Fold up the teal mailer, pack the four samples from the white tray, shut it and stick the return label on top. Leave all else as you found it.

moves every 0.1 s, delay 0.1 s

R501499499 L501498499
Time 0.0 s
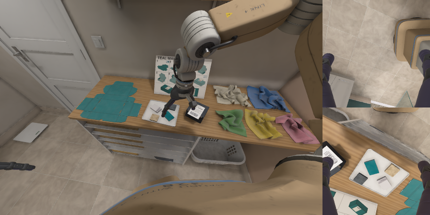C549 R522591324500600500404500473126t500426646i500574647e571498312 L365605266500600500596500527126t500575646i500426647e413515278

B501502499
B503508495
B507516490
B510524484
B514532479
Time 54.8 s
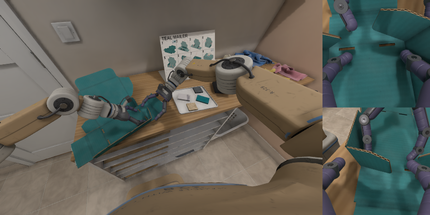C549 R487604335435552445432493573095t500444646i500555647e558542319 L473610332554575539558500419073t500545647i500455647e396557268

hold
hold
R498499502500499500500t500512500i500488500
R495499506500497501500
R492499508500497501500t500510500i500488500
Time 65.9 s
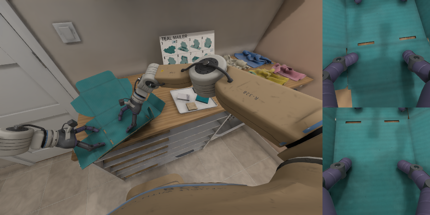C549 R455612322445574461442500581071t500453646i500540646e537539315 L428612307556573538557500418067t500548646i500465645e366555232

R501507506500513499500t500505500i500505501 L492507517499510502500t500491500i500487502
R500506506500513499500i500506501 L492507517500511501500i500484502
R501507506500513499500t500506501i500506501 L493508517500511501500t500492500i500482502
R502507505500512499500i500506501 L493508517499510502500t500492500i500481502
R502507504500511499500t500505501 L495507516499509502500i500480502
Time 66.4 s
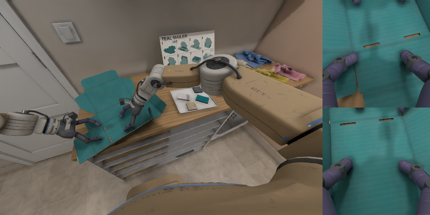C549 R454612325438574472459500591070t500457646i500543647e545540318 L425612315562573527540500408063t500544646i500465646e371554244

R501507504500509499500 L496507513499507502500i500478502
R501507503500507499500 L497507509500505501500i500477501
L499508505t500496501i500476501
Rt500501500 Li500475500
Ri500500501e500507499 L500508502i500475499
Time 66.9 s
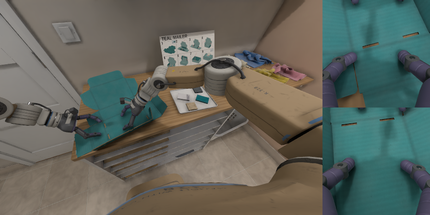C549 R454612326436573477466500594070t500459646i500546647e547541319 L424612318564573523532501405063t500541646i500462647e373552249

Rt500499500 Lt500498500i500475498
Ri500499501 Lt500499500i500474498
Li500473498
Rt500499501i500499500 Lt500500501i500472498
Rt500499501i500499500 Lt500501500i500471498
R502507500500501498500
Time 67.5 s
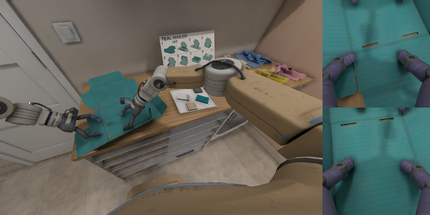C549 R454612326436573478466499594070t500458646i500545647e547542318 L424612318564573522532500405063t500541646i500461647e374552250

Rt500498501i500498500 Lt500502500i500470497
Li500469497
Lt500502500i500468496
Rt500498500i500498500 Lt500503500i500467496
Li500466496
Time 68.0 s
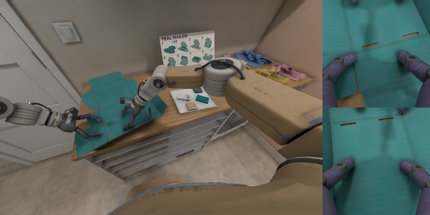C549 R454612326436573477467500594070t500457646i500544647e547542318 L424612318564573522532501405063t500541646i500461646e374552249

Rt500498500i500498500 Lt500504501i500465496
Ri500498500
Lt500505501i500464496
Ri500497500 L500508502499499502500i500463495
Lt500506501i500462495
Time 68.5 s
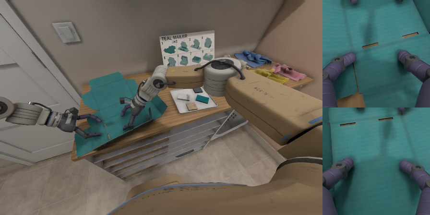C549 R454612326436573478467500594071t500457646i500544646e547542318 L424612318564573522532500405063t500541646i500461646e374552250

Rt500498500 Li500461494
Lt500507500
Rt500498501 Li500460494
L498501500t500508500
Ri500497501 L496491496i500460493
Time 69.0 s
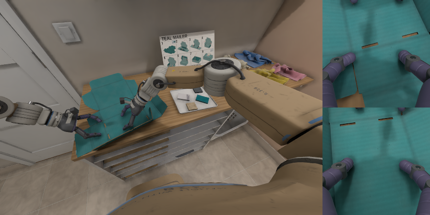C549 R454612326436573478467500594070t500458646i500544646e547542318 L424612317564574522532500405073t500546646i500456647e374552249

L488485486500495501500t500502500i500464493
Rt500496500 L480487472500490501500t500497500i500483495e478494457
L476490463502486501500t500496500i500518504
Rt500498500 L477495461503486500500t500496500i500531506
L487499464502490500500t500498500i500530505
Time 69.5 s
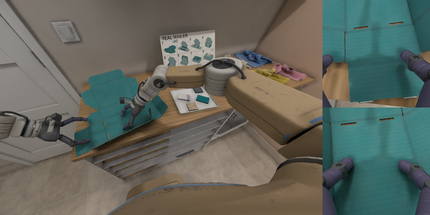C549 R454612326436574478468500595069t500457646i500542647e548542318 L413607302556574536550504414083t500544646i500444646e364549226

Ri500499500 L499502469502494501500i500518502
R504506497 L508504474
R504505497 L511505475501500501500
R504503497 L509508482
R504502497 L504513492501501500500
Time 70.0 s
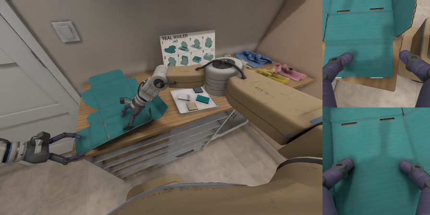C549 R454612326436574478467500595070t500457646i500543647e548542318 L416610290554574539553507415070t500543646i500456647e362546212

R503501498t500496500i500499500 L499511501
R503501498 L496504507
L494500510500503500500
L493500511500506500500
L493500512500507500500i500498500
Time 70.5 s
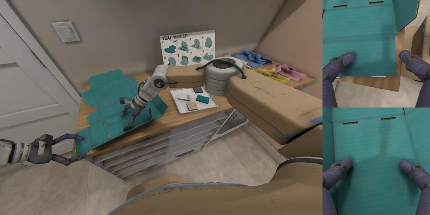C549 R454612325436574478467500595072t500455646i500543647e548542318 L414612294556574538549507413069t500544646i500458647e362548215

Rt500499500 L492500514500508501500i500498500
Ri500498501 L491500516500509501500t500495500
L491500517500509501500t500494500i500502500
Rt500500501 L491500516500507501500t500485500i500510499
Rt500503500i500494499 L492500515500505501500t500474501i500517498
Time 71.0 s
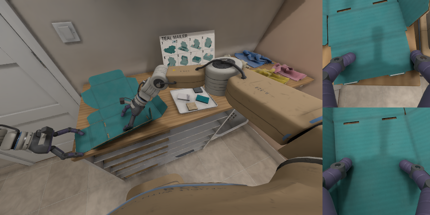C549 R454612326436574478467499595073t500455646i500544647e548542318 L410612301562573527534506406083t500565644i500466645e364550227

R501503499t500509499i500487498 L494495511501503502500t500467501i500518497
R501505500t500515498i500479497 L496487505t500468502i500511499
R501505500i500484498 L496484503t500471502i500501501
Rt500506500i500495500 Lt500490500i500480503
Rt500501500i500504501 Lt500504500
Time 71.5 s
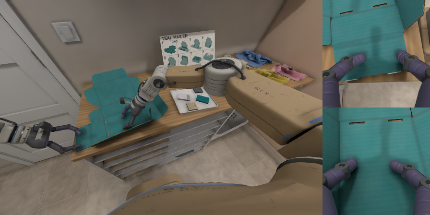C549 R454612325436574477467501594048t500463645i500527645e548542317 L409609302561574527533507406050t500538646i500472646e365549228

Rt500499501i500507502 Lt500505500
Rt500498501i500509502 Li500494500
Rt500496501i500510502
Ri500511502
L502498500
Rt500495501i500510501
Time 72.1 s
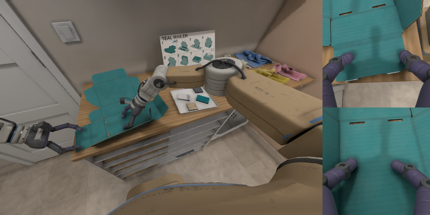C549 R454612325436574478467500594051t500463645i500531645e548542318 L409609302561574527532507406069t500543646i500458647e365548229

Ri500510501
hold
hold
Ri500507501 L506499491502495501500
R502504498 L511499483503491501500
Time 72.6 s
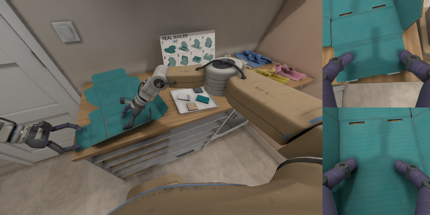C549 R454612325436574477467500594056t500462646i500534645e548542317 L410609301560574529534508406069t500543646i500457647e364549226

R502504498t500495500 L511501481504490501500
L508503487503492501500
L505508494
L501510500
R503504498 L498507505
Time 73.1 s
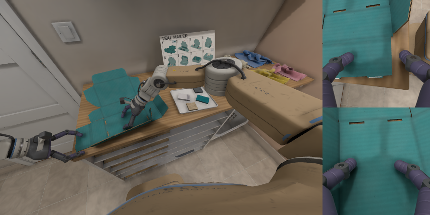C549 R454612326436574478467500595058t500462645i500535646e548542318 L413611296556574538544512411070t500544646i500457647e362549217

L496505508500501500500
R503504497 L495505509501503501500
R504504496 L494504508501505502500t500494501
R504504495 L494504507502506502500t500492501
R505504494 L495504507502507502500t500491501
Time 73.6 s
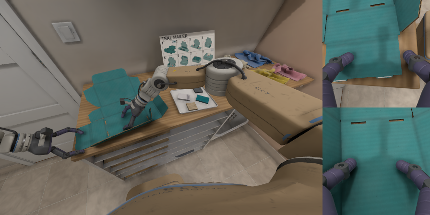C549 R455612325436574478467499594061t500462645i500539646e549542318 L411611300560573533539510408075t500549646i500457647e363550223

R505504494 L495504507502507503500t500490501
R505504494 L495504508502506503500t500490501
R505504495 L496504507502505502500t500489500
R504504496 L498502505502504502500
R503505497 L498493501t500489500
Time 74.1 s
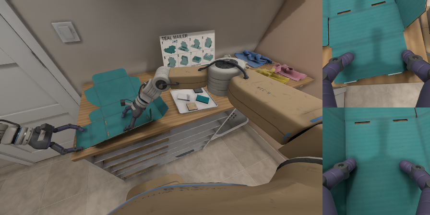C549 R455612323436574478468500595067t500460645i500543646e550542319 L409611303563573527529510405072t500546646i500457647e365550230

R503506497t500497501 L497482499503500501500t500488500e496489495
L495476511503496496500
R503507496 L491479526502492490500t500492499
R503507497 L490486536500489486500t500501499
L489490539500488485500t500507500
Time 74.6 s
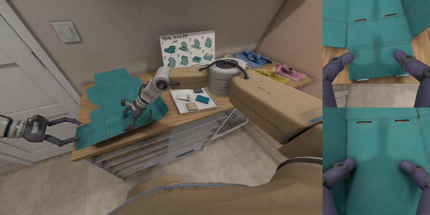C549 R456612323436574478468500595067t500460645i500543646e551543318 L406603311568565534540507408062t500536646i500457647e366548233

L489497541500488485500t500507500
L489504543500488486500t500505500
L491514545500488486500
L491519544500489488500e539504554
L494512527501493494500
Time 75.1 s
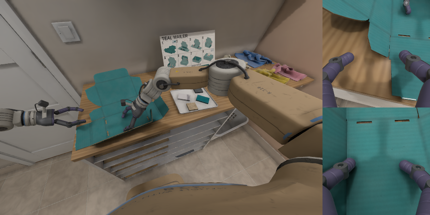C549 R456612323436574478468500595067t500460645i500543646e551543318 L401607334574547548557492418069t500543646i500457647e379551255

L497502510
hold
L501499499
hold
L504499499500499500500
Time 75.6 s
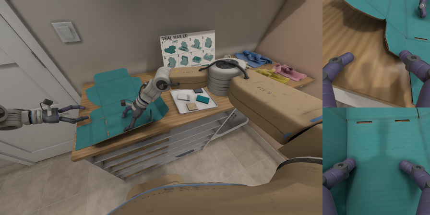C549 R456612323436574478468500595067t500460645i500544646e551543318 L399608337574545550559493420069t500543646i500457647e381552258

L513499498499496499500e491510485
L520497497499493500500e482520468
L521493498500492501500
L522493503501495501500
L527496509
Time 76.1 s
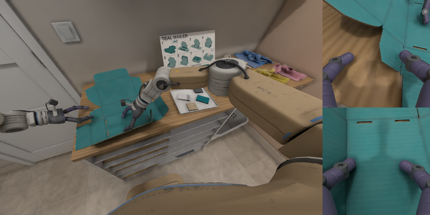C549 R456612323436574478468500595067t500461645i500544646e551543318 L407607338569546556566492426069t500544646i500457647e376560246

L530498512
L530499512
L529498512
L527496512
L521491509
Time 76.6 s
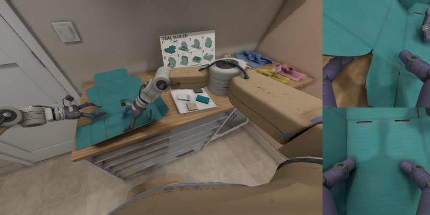C549 R456612323436573478468500595067t500460645i500544646e551543318 L422607344569546556566492425069t500544646i500457647e380563250

L514485505
L509484498500502500500
L508487491500504500500
L508491483501506500500
L509495478500507500500
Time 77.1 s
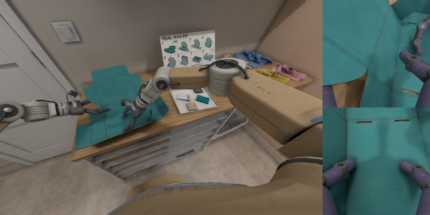C549 R456612323436573478468500595067t500460645i500544646e551543318 L427601342571545554563493423070t500544646i500457647e379563249

L509499478500507500500
L510502478501507501500
L510506477505507505500
L510508478509508508500i500501500
L508511482510511509500
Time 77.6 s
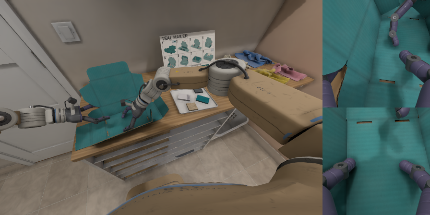C549 R456612323436573478468500595067t500460645i500544646e551543318 L431603331574547548553502415073t500544646i500454647e376565242

L507513486508513510500i500503500
L506512490508513511500i500505500
L505511492510512511500i500506500
L503508494512510511500i500508500
L502507495512508511500i500509500
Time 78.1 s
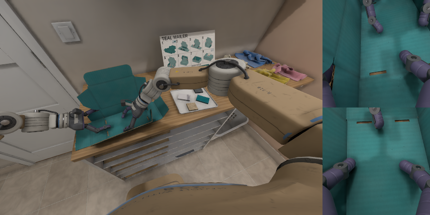C549 R456612323436573478468500595067t500460645i500543646e551543318 L433609327575552541532526409075t500543646i500452646e375563243

L502505496507505507500i500510500
Li500512500
Lt500502501i500514500
Li500515500
R503503498 Lt500503501i500516500
R504487500t500495501i500500501 Li500517500
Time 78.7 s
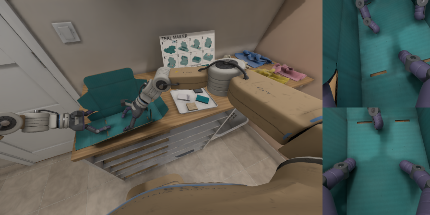C549 R455612323436574478468500595067t500461646i500544646e551543318 L433609327574553541528531409074t500542646i500451647e375563243

R507469502t500493500i500502500 Li500518499
R515456507t500493500i500504500 Li500518499
R526457510i500504500 Li500519498
R535461513e531474506
R540465514e534476502 Lt500502500i500520498
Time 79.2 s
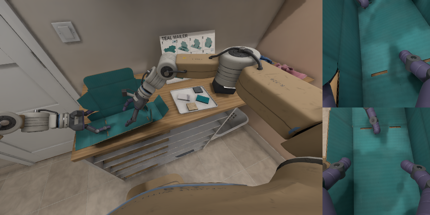C549 R465594327437574479468500595079t500452646i500547647e561531320 L433609327574553541528531409074t500543646i500453647e375563243

R544469515499500501500e539480501 Li500521498
R547475515498499502500
R551486514497498504500 Li500522498
R553496514497498506500
R555503513496498508500 Li500523498
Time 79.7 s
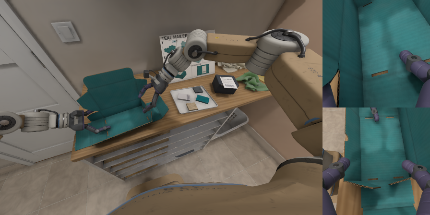C549 R487584334434571476467500594080t500451646i500548647e584527319 L433609327574553541528531409074t500544646i500454646e375563243

R555506512496497508500 Lt500501501i500523497
R553512510496497507500 Li500524497
R550519508496498507500
R542526505496498506500 Li500525497
R534530502497498505500
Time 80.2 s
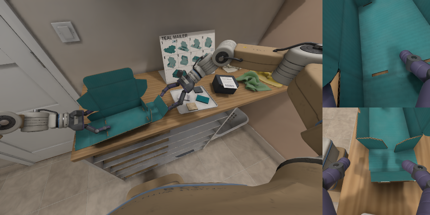C549 R513591339425559470464501593080t500451646i500548647e600535313 L433609327574553541528531409074t500544646i500454646e375563243

R516530499e499512500 Li500526497
R502528496500500501500 Li500526496
R491522494501500501500 Li500527496
R488515493502499501500
R486506492504499502500 Lt500499500i500527496
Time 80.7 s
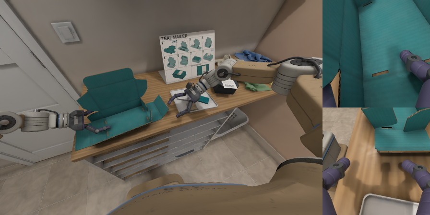C549 R518605338423555468462501592080t500451646i500548647e599541313 L433609327574553541528531409073t500545646i500455647e375563243

R484499491505498503500
R484497492505499504500 Li500528495
R484497491505499504500
R484497491505499504500 Li500529495
R484497490505500504500
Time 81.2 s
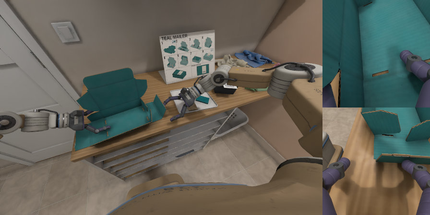C549 R510606335421554470460491591080t500451646i500548647e600544312 L433609327574553541528531409073t500545646i500455646e375563243

R484497490504501504500 Lt500498500i500529495
R486498490503502504500
R486497491503504504500 Lt500497501i500530495
R485497490502506504500
R484496489502509504500e508507494
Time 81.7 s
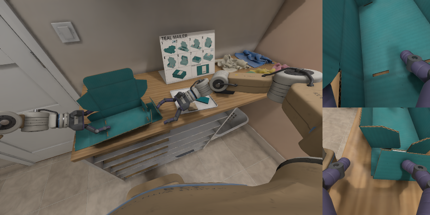C549 R501605330416549478466482592080t500451646i500548647e602548310 L433609327574553541528531409073t500545646i500456646e375563243

R483496488502512505500 Lt500496501i500530495
R481495491503513504500
R481494495503512503500 Lt500496500
R483494500503508503500 Li500531495
R485494504503504503500 Lt500495500
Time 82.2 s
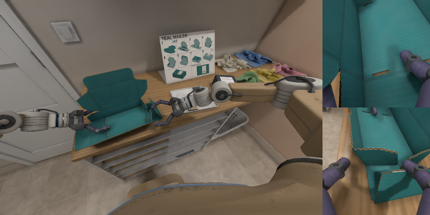C549 R493602328411545497485477596081t500451646i500548647e604552308 L433609327574553541527531409072t500545646i500456646e375562243

R487495507504501502500
R489495508504498502500
R490494506506494501500t500501500 Li500531494
R491493504508489500500
R491494501507486499500 Lt500495500
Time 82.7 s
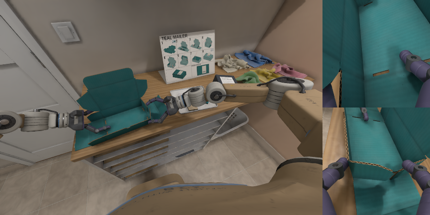C549 R487600331410543497482468593082t500450646i500548647e599552311 L433609327574553541527532409071t500544646i500456647e375562243

R492496499505484496500t500502500
R492499499502483493500 Li500532494
R492500499500484491500
R493501499498486488500t500503500
R494503499498488486500 Lt500497500
